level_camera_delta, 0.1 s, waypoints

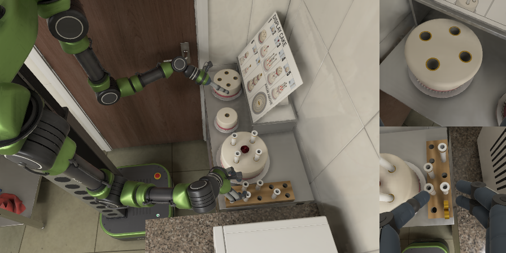R 108 949 304, 62 78 6, 9 0 -100, 35, tips 0 -26 145, 12 26 147, -12 25 146. L 63 1056 893, 67 65 36, 48 0 -88, 126, tips 0 93 134, 12 -92 135, -12 -92 135. Base. Camera 1164, -7 86 51, 100 8 0

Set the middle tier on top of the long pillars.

R500500500500500500500t500500500i500500500m500501500 L510510505500500500500t500500500i500500500m500500500 B500500500
